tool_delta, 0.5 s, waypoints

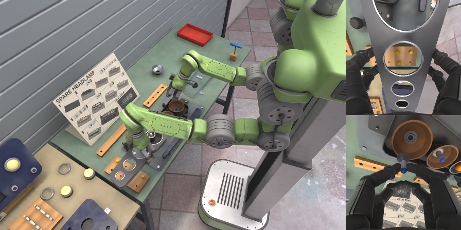R -5 964 880, -37 93 5, -12 0 -99, 5, tips 18 -9 146, 18 11 146, -18 4 145, -18 -5 144. L -135 935 524, 0 100 0, 83 0 -56, 92, tips 19 54 147, 18 -54 147, -18 -51 147, -18 52 147. Base. Camera 1094, 0 79 61, 100 0 0

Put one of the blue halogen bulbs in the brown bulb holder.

R411390552500500501495t500534477i500453463m500459466r500541466 L500499500500500500485t500469497i500546492m500546491r500455492 B500500500
